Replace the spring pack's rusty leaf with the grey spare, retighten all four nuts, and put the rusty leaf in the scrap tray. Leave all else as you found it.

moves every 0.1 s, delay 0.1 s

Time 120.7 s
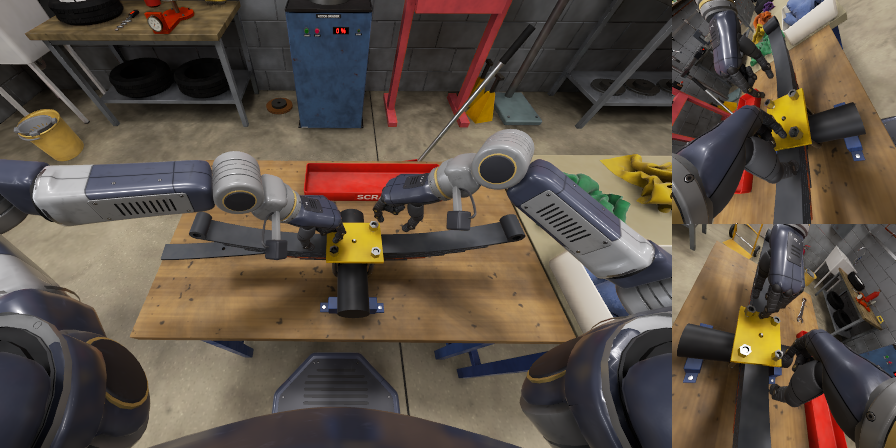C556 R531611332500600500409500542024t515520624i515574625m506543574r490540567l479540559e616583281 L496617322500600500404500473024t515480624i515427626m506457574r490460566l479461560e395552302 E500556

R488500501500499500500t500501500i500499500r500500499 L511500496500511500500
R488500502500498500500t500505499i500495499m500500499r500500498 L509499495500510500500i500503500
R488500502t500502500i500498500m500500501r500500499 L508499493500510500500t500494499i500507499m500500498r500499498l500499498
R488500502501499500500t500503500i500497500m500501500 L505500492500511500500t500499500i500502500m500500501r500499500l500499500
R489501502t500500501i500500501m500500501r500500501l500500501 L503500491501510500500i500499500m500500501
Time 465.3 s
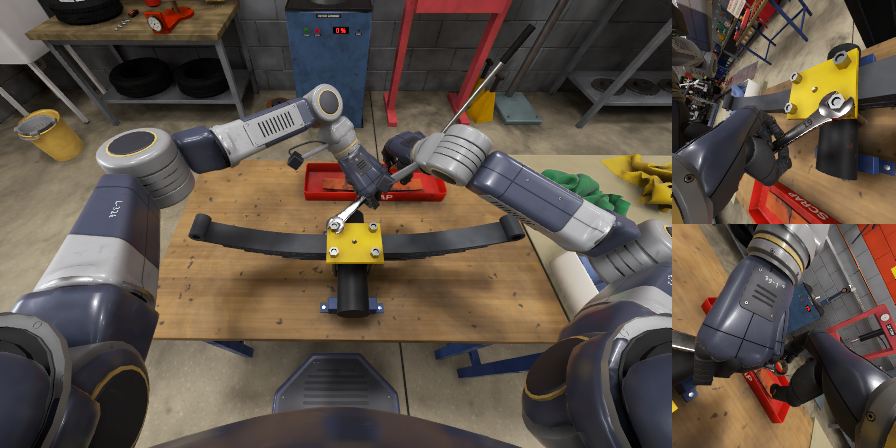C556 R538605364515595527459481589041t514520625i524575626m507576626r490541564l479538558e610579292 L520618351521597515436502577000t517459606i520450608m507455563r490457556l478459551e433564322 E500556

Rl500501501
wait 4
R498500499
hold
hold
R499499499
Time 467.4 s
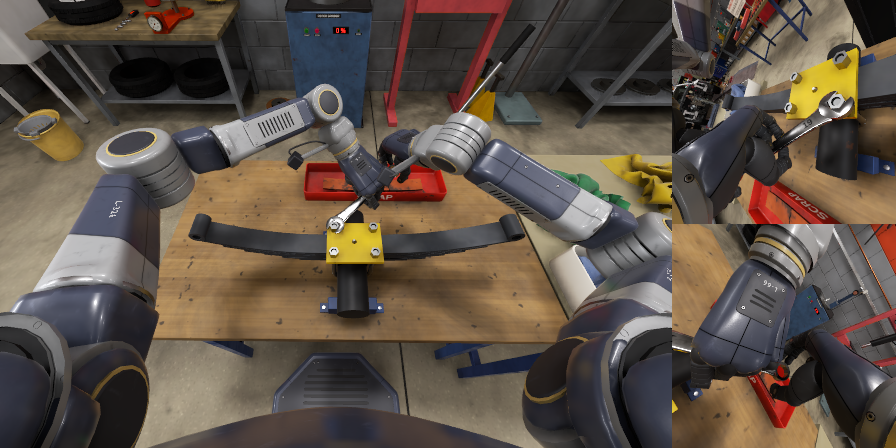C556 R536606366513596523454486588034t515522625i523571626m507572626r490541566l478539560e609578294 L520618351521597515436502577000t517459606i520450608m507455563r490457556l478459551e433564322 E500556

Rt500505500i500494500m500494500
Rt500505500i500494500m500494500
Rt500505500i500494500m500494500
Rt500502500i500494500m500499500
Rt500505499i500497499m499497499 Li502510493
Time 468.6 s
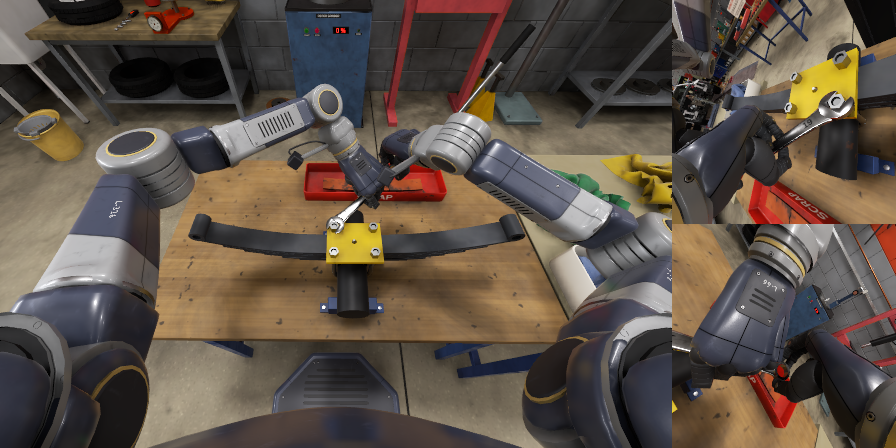C556 R536606366513596523454486588020t515529624i524564626m506563625r490541561l480539555e609578294 L520618351521597515436502577000t516459606i519450608m507455563r490457556l478459551e433564322 E500556

Rl500500498 L496499497e498497500
L493500494500499500500
Rm500493498r500501498l500501498 L491500493501498500500
L492499494t503488493
L494499495500499500500
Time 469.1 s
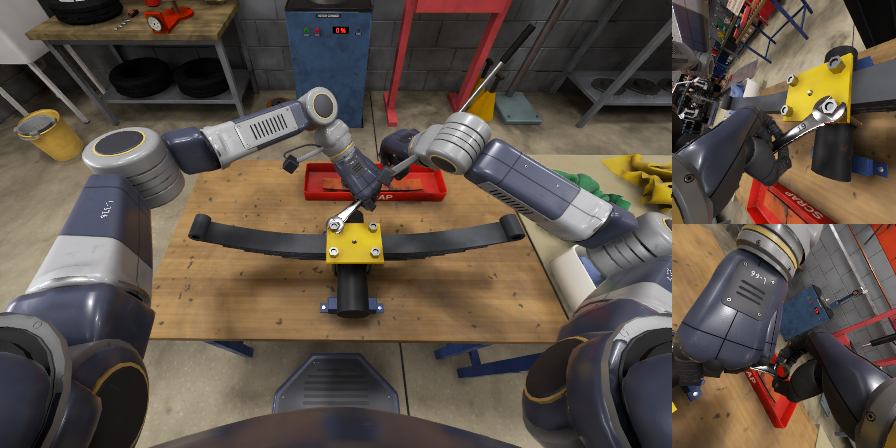C556 R536606366513596523454485588020t515529624i524564626m506563625r491541558l479540553e609577294 L517618350520597516435501576000t516459606i519450608m507455563r490457556l478459551e430563321 E500556

Ri498489497r499501498l500501499
hold
hold
R501501498499501499500 L500499499500501500500m500500501
R502502497499503499500 L500500498499503500500
L500500498
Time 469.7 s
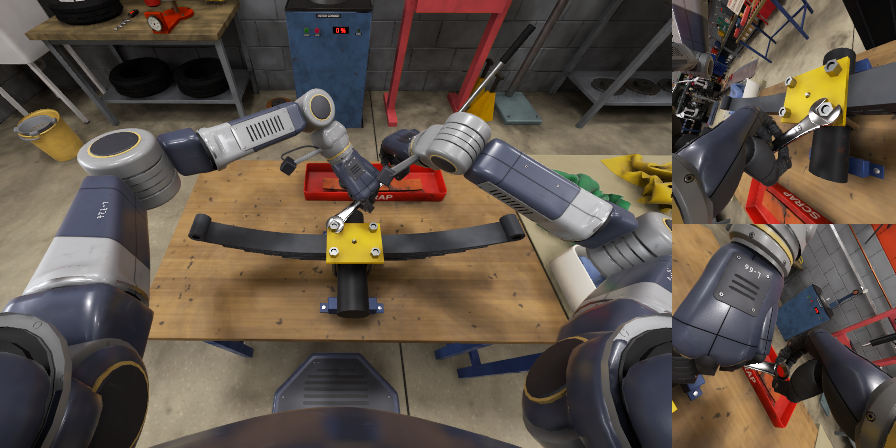C556 R536606365514597522455486588020t515529624i524564626m506563625r490542556l478541551e609577295 L517619349520597515435502576000t517459606i519450608m507455563r490457556l478459551e429563321 E500556

hold
R500499500 L500499500
R501498501 L501498502
R503498503 L503498503
R504498504 L503498504
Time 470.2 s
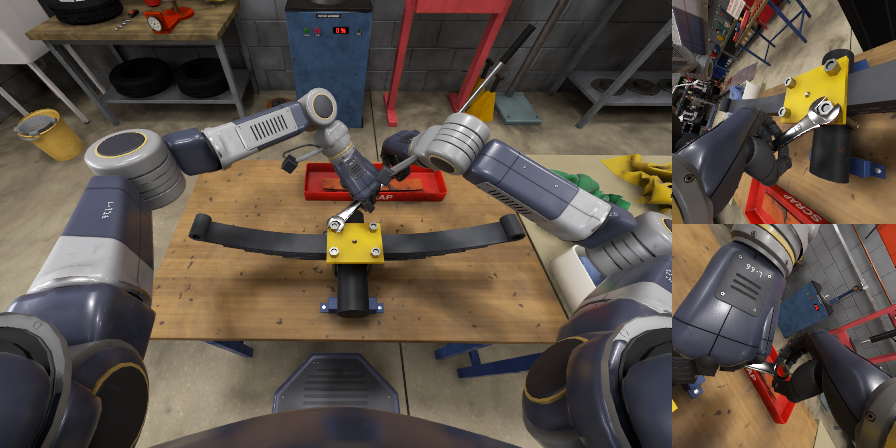C556 R537606366515597521456487589020t515529624i524564626m506563626r490542556l478541551e609577295 L517619350520597514437502577000t517459606i519450608m507455563r490457556l478459551e431564322 E500556

R504497505 L504496505
R504496506 L504495505
R503497503 L502497503
R500498500
hold
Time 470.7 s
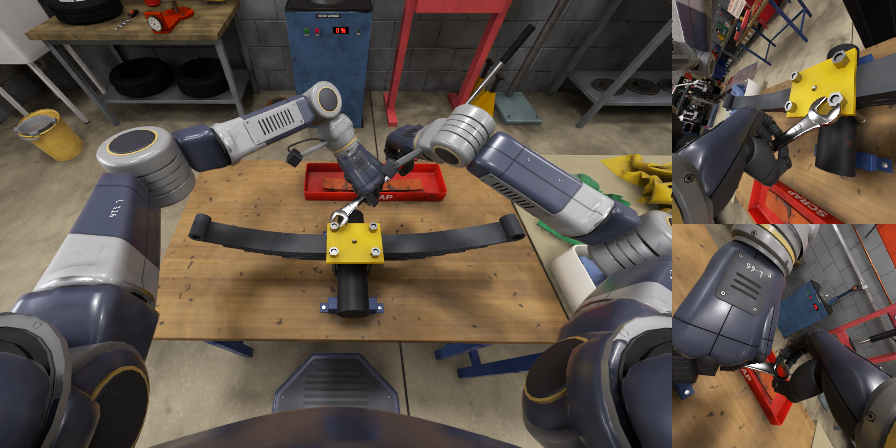C556 R539605369514597521456487589020t515529624i524564626m506563625r490542556l478541551e609577295 L519618352520597514437502577000t517459606i519450608m507455563r490457556l478459551e434563322 E500556

hold
hold
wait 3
L500500499
hold
hold
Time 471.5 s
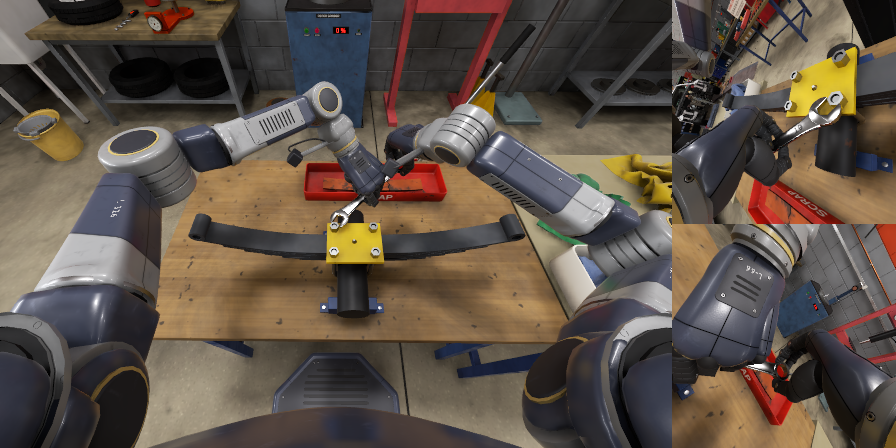C556 R539605369515597522456487589020t515529624i524564626m506563625r490542556l478541551e609577295 L519618352520597514437502577000t517459606i519450608m507455563r490457556l478459551e434563322 E500556

hold
R502494502 L502494502
R504489505 L504488505
R504486505i497488496r500501500l500501500 L503485504e506490501
R500486502500499500500 L500485502500499500500
R492490504500495500500 L495489500501495500500
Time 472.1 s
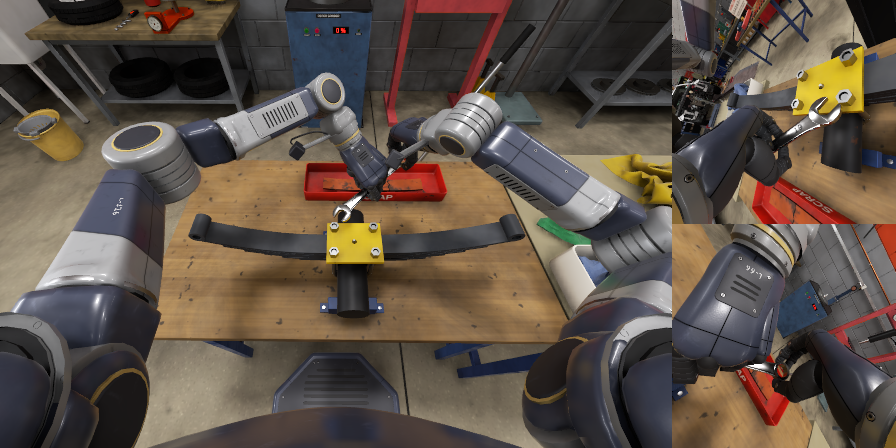C556 R541601371514597522456487589020t515529624i524564626m506563625r490542556l478542551e609574296 L521613354520597514436502577000t517459606i519450608m507455563r490457556l478459551e436560323 E500556

R484496507500490500500e494494509 L489496499501490499500
R478499508500487499500 L486499500500487499500
R476499509501486499500t502520494i498487496m500492497 L485500500499486500500
R473500510501484500500t502521493 L484500501500484500500e476495493
R471500510500482501500t502522492i498486495m500491496 L483499501500482500500
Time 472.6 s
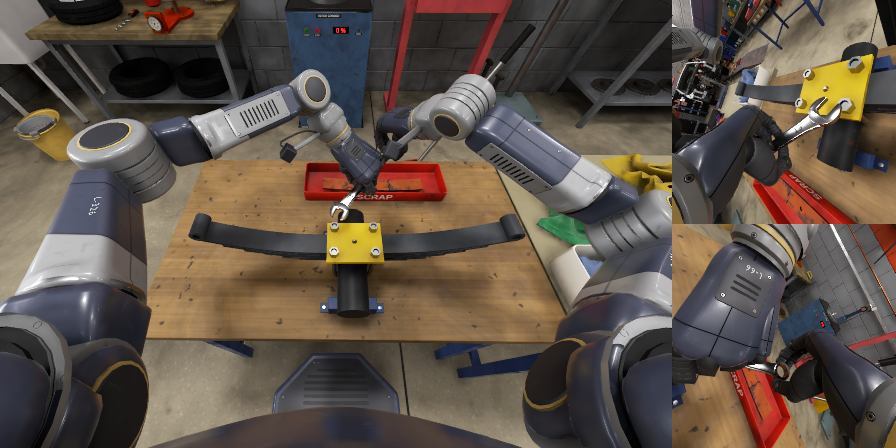C556 R531599376510596524438487577020t515529624i523564626m506563625r490543556l478542551e605572302 L515612355517597518421502562000t517459606i519450608m507455563r490457556l478459551e424559320 E500556

R469499510500481501500t502523492i498485495 L483499500500481500500
R468499509500481500500 L483499500500482500500
R467500508500482500500e479498516 L482499501500482500500
R467500507501482500500e477498516 L482499502501481500500
R468500506501481500500e474500516 L483500501501481500500
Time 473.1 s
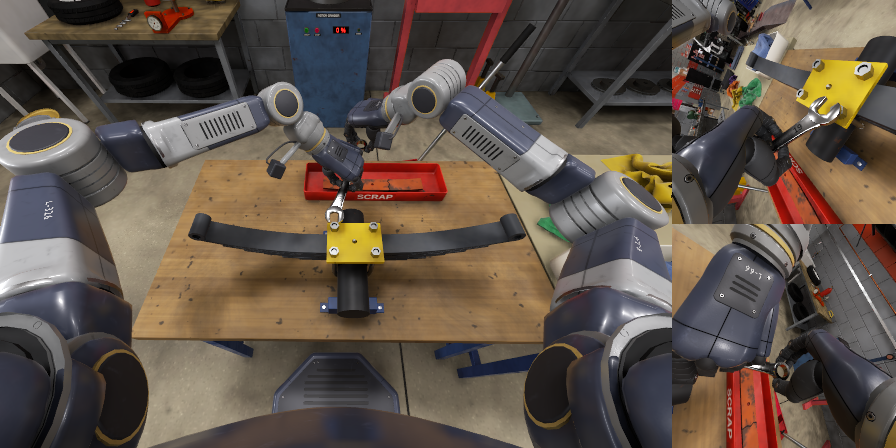C556 R513599381501597526415487551019t515529624i524564626m506563625r490543556l478542551e594571311 L505612357509597523405502530000t517459606i519450608m507455563r490457556l478459551e411554314 E500556

R468500505500481500500e472502515 L484500501500482500500
R467500503500482500500e470500515 L484499501500482500500
R467500502501482500500 L483499502500482500500
R467499502501481501500 L483499502500481500500e492479491
R470499501500482501500 L485499501500482500500e496475492
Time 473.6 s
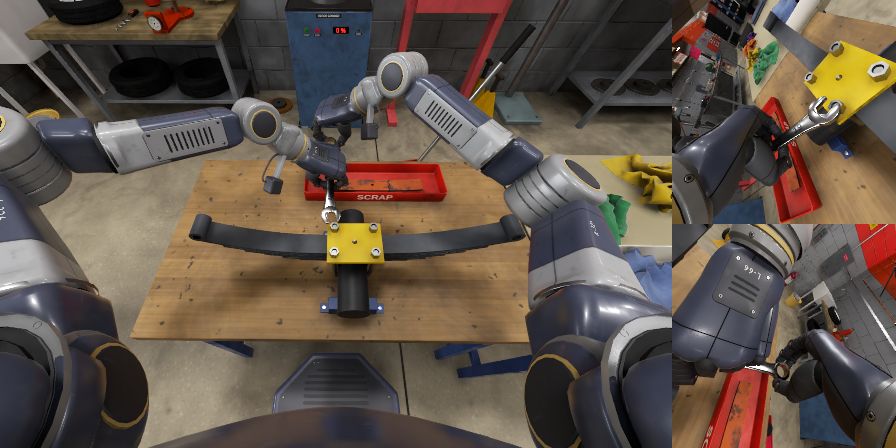C556 R494600384492597525402487517019t515529624i524564626m506563625r490543556l478542551e577571319 L496613358501597525400502495000t517459606i519450608m507455563r490457556l478459551e404544308 E500556

R482499499501490500500 L491499500500490500500
R495499499501497500500 L498499499500497500500
R501499499
hold
hold
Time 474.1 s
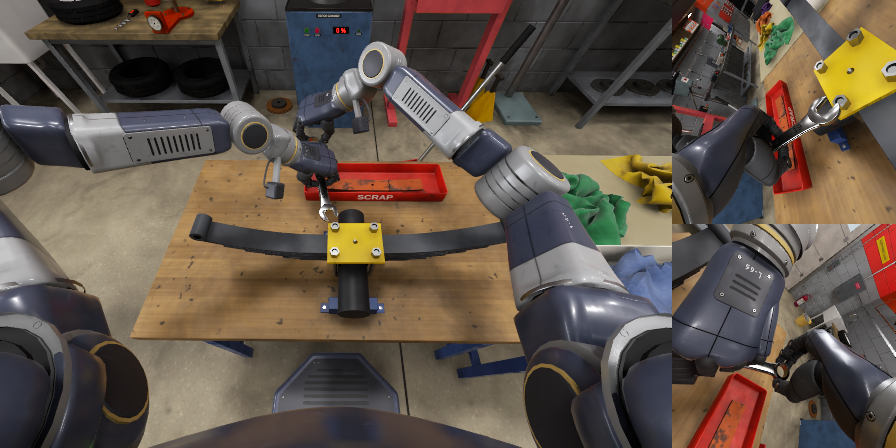C556 R487600384488597523401487504019t515529624i524564626m506563625r490543556l478542551e572571320 L492612359497597525402502481000t517459606i519450608m507455563r490457556l478459551e403540306 E500556

hold
R501499499
R502500499 L501499499
hold
R501499499
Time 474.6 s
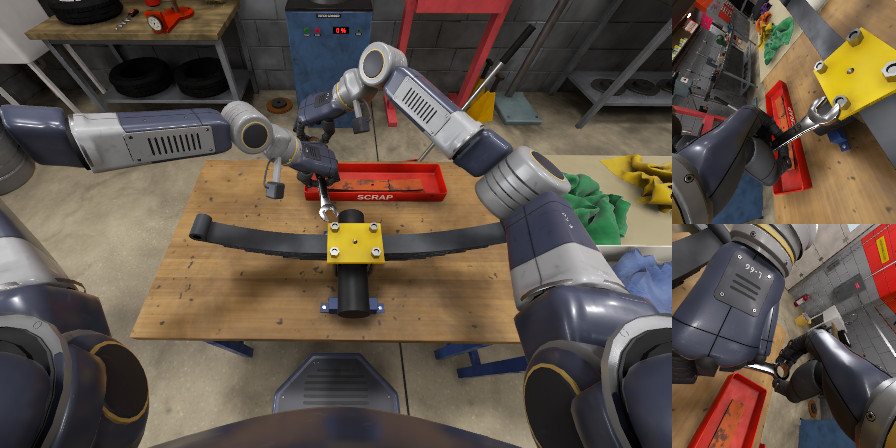C556 R488600385488597523401487504019t515529624i524564626m506563625r490543556l478542551e572571320 L493613359497597525402502482000t517459606i519450608m507455563r490457556l478459551e404540307 E500556

L501499498
hold
Le499507501
R501499499 Le496518501
Le493528500
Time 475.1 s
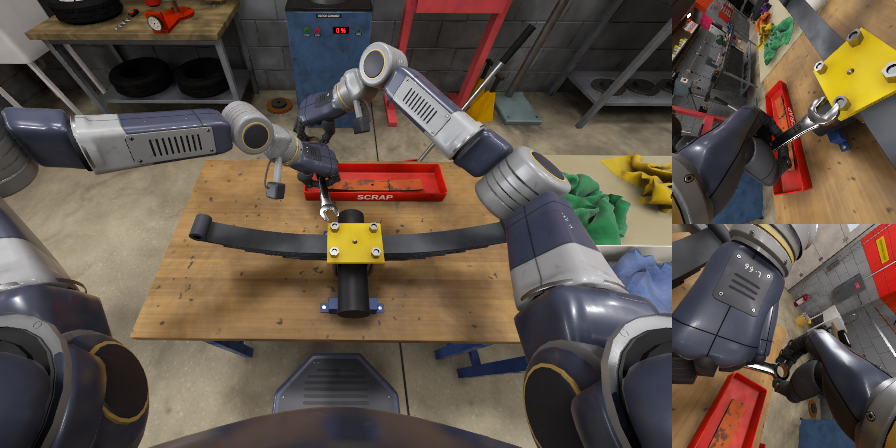C556 R488600385488597523401487504019t515529624i524564626m506563625r490543556l478542551e572571320 L493613359497597525402502482000t517459606i519450608m507455563r490457556l478459551e403544307 E500556

Le494534500
Le496534500
Le499523500
hold
hold
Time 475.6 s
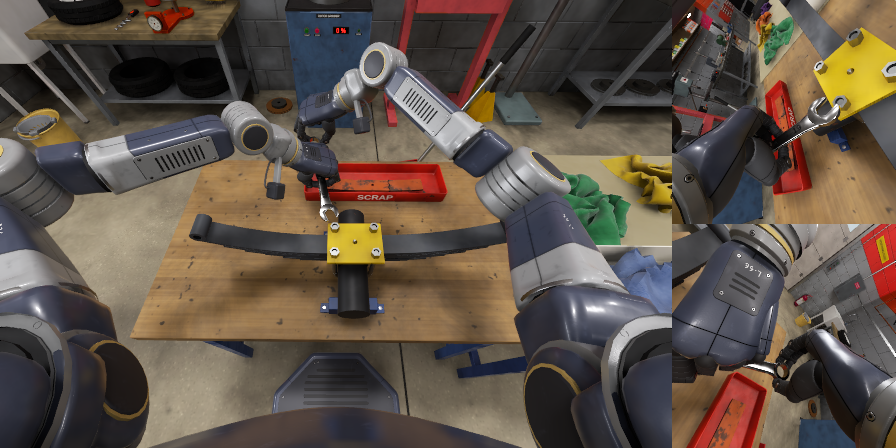C556 R488600385488597523401487504019t515529624i524564626m506563625r490543556l478542551e572571320 L493612359497597525402502482000t517459606i519450608m507455563r490457556l478459551e401556306 E500556

hold
hold
R490500499500494500500 L495499500500494500500
R479500499500488500500 L490500501500488500500
R475499498500487500500 L488500501500487500500
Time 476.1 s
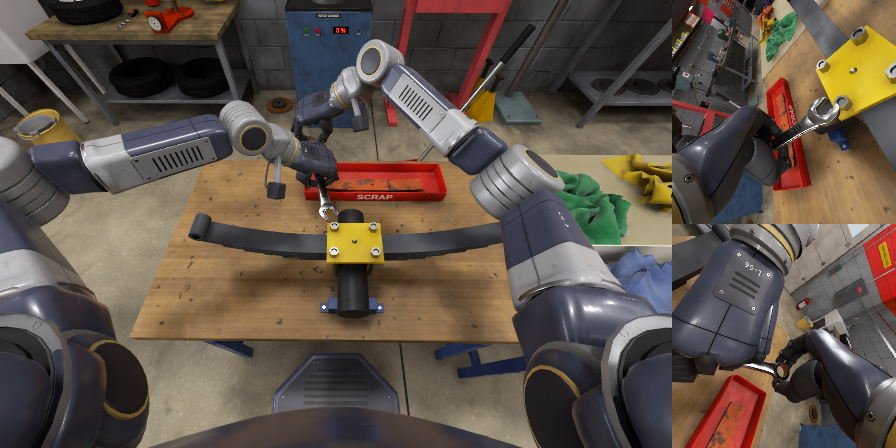C556 R485600385487597522401487498019t515529624i524564626m506563625r490543556l478542551e569570321 L491612359496597525403502475000t517459606i519450608m507455563r490457556l478459551e400555306 E500556

R479499497501488500500 L489499501500488500500
R488499497501493500500 L494498500501493500500
R497499498500498500500 L499499499501497500500
hold
hold
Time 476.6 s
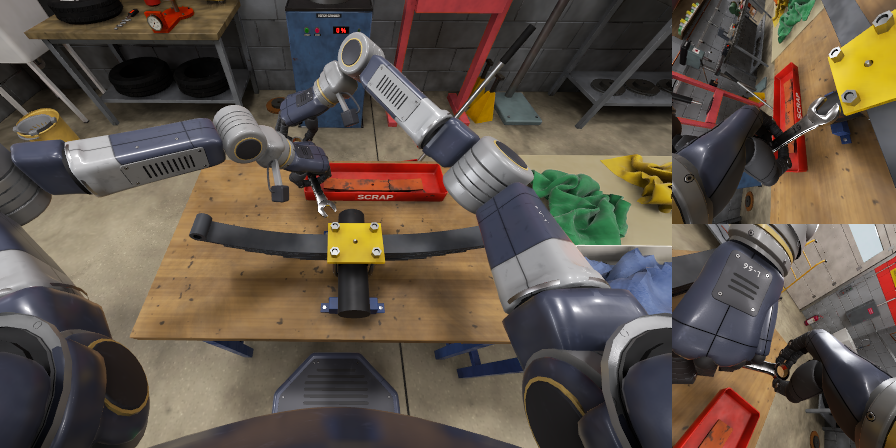C556 R477600384484597520402487484019t515529624i524564626m506563625r490543556l478542551e558568323 L487613360492597524408502461000t517459606i519450608m507455563r490457556l478459551e398552304 E500556

hold
hold
Rt503523492i497484494m500492497
hold
hold
R501499498
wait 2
R499505495500498502500 L499505496500499502500
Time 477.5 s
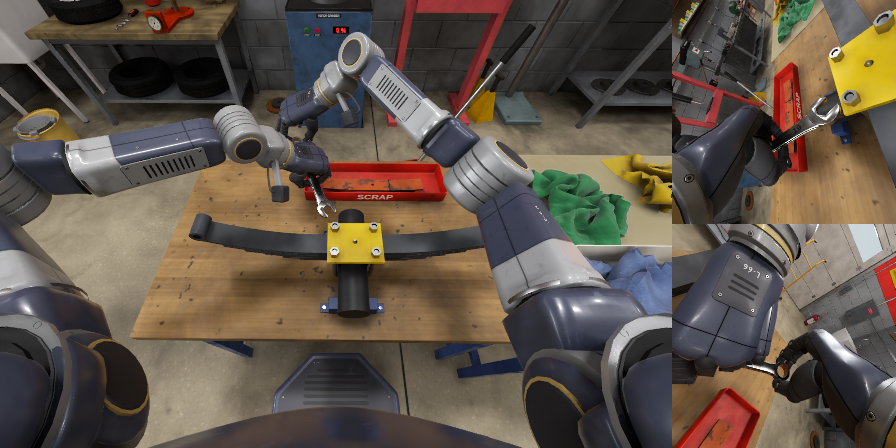C556 R478600384484597521402487484019t515529624i523564625m506563625r490543556l478542551e559568323 L487613360492597524408502462000t517459606i519450608m507455563r490457556l478459551e398552304 E500556

R497511492500497503500 L497511494500498503500
R499511492 L500512493
R502509493500500501500e507506497 L503509493500499501500
R504505493 L504505493
R505502494 L505501494
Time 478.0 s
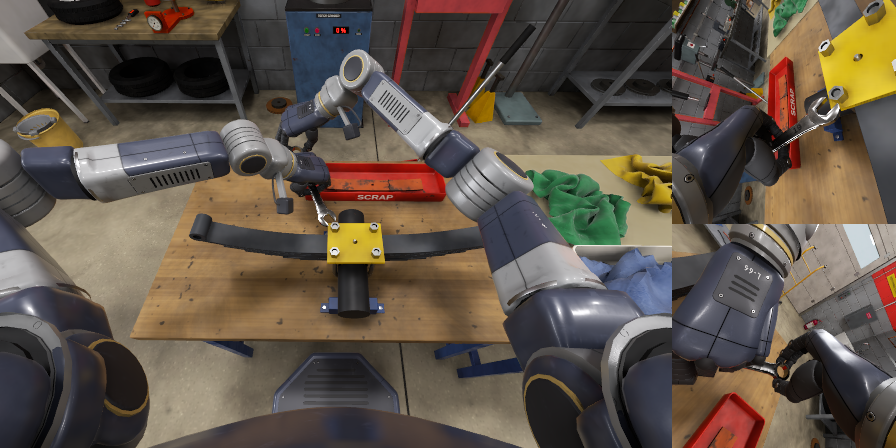C556 R477605381480596520403484482019t515529624i523564625m506563625r490543556l478542551e562573321 L487618357489596524409499459000t517459606i519450608m507455563r490457556l478459551e399554304 E500556

R505500496 L505499496
R506499499 L505499499500501500500
R510499502500503500500 L507499501500504500500
R515500503500507500500 L509499502500507500500
R517500502500509500500 L509499501501509500500e505502504
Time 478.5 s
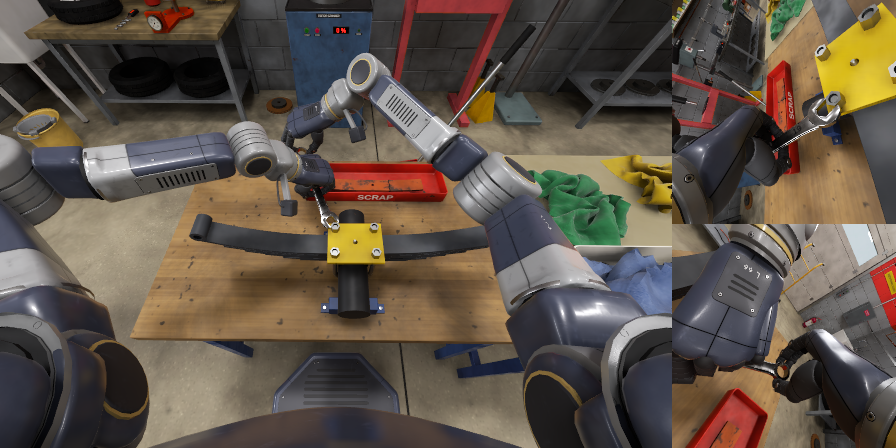C556 R482605382481596521402484487019t515529624i523564625m506563625r490543556l478542551e566574320 L490619357490597524406499465000t517459606i519450608m507455563r490457556l478459551e401554306 E500556

R517500501500509500500 L510498500501509500500e505502504
R517500500500509500500 L509498500500509500500e505505505
R516499499500508500500 L508499498500509500500e506506505
R511499497500506500500 L506499497500506500500
R506501496500504500500 L503499496500503500500
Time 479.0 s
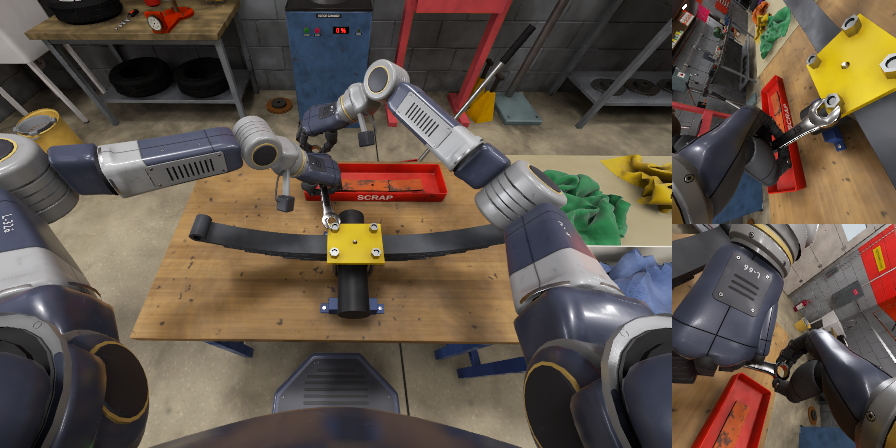C556 R490605383485596524401484503019t515529624i523564625m506563625r490543556l478542551e575576318 L494619358494596526402499480000t517459606i519450608m507455563r490457556l478459551e402556308 E500556

R502500495 L501500496
R501500494 L501500494
R501500496
hold
hold
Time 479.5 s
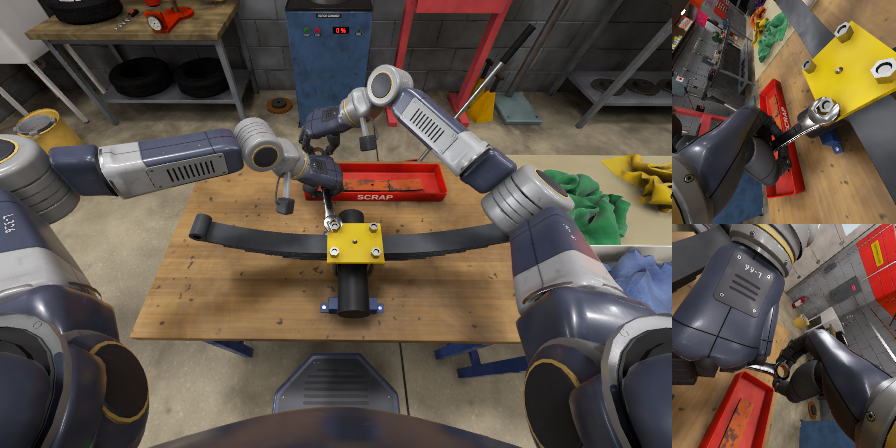C556 R490606381485596524401484504019t514529624i523564625m506563625r490543556l478542551e576577317 L495619356494596526402499481000t517459606i519450608m507455563r490457556l478459551e402556308 E500556

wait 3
L500499498
R500499499
hold
Rt502520494i498486496m501493498
Rt502516495i499488496m501495498
R501499498 L501500498
R502500495 L502500495
R507500495500503500500 L504500495500503500500
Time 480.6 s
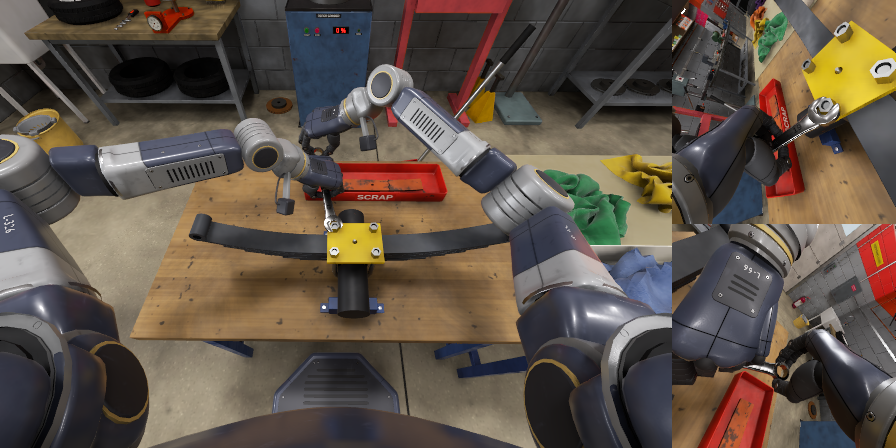C556 R490606381485596524401484504020t515529624i524563625m507563625r490543556l478542551e577577317 L495619355494596526402499481000t517459606i519450608m507455563r490457556l478459551e402556307 E500556

R514500498500507500500e514499495 L507499498500508500500
R518500500500510500500t502519495i497487496m499493498 L509499499500511500500
R520500499500511500500t502521494i497486495m499492497 L509499499500512500500
R519501500500509499500t502520493i497482494m499488495 L507499500500509500500
R515501501500505499500t503516494m500484493
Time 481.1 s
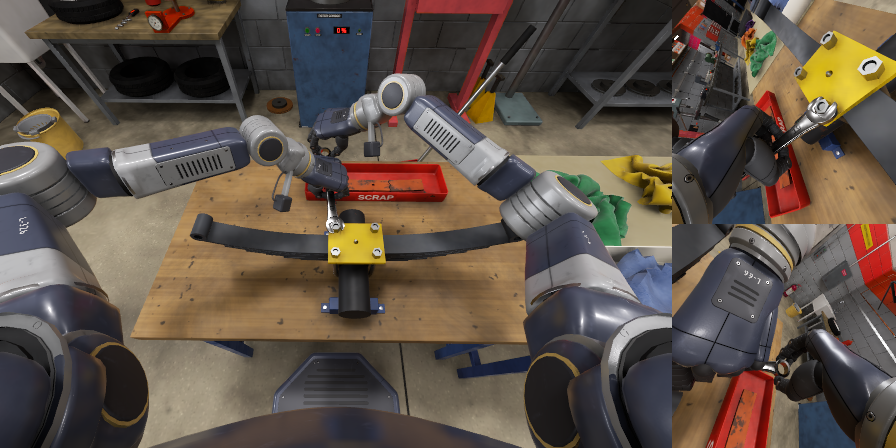C556 R497606381488596527403483519019t514535623i525569627m506568627r490543556l478542551e586578314 L499619356499596526400500499000t517459606i519450608m507455563r490457556l478459551e406561309 E500556

Rt504513495i496479494m500482493
Rt503516494i497482495m499483493 L504499499
hold
hold
R504502500499497498500 L499499498500495501500
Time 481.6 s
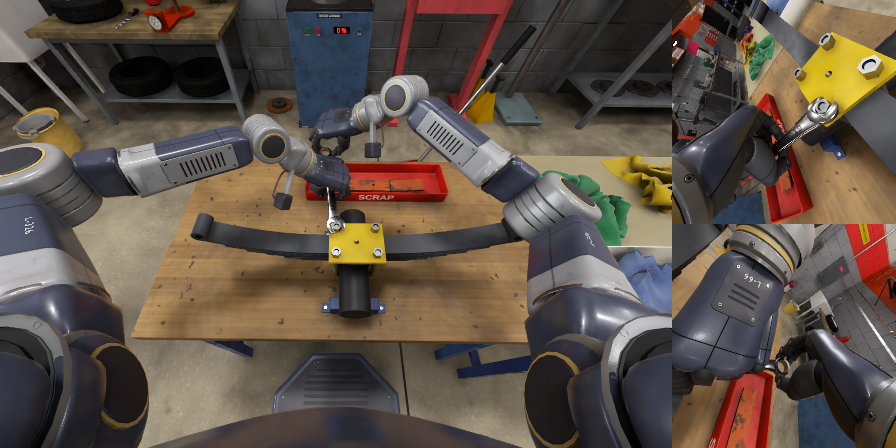C556 R498605381488596527404482520018t514537622i526571627m506569627r490543556l478542551e586578314 L500619356499596526400500499000t517459606i519450608m507455563r490457556l478459551e406561310 E500556

R495502499499492498500 L495499497500490501500t502490494i502509494m500500499r500500499l500499499e495488497
R489501498500489499500 L494499497501488500500t501495497i501504497m500499497r500499498l500499498
R486500496500489500500t503517493m500486494 L493499497501489500500t501499499i500500499m500499498l500499499
R489500495500492500500t503520493i497485496m500489496 L495499497500493500500t501500499m499501502r500501502l501501502
R495499496 Lm499502505r500502504l501502503
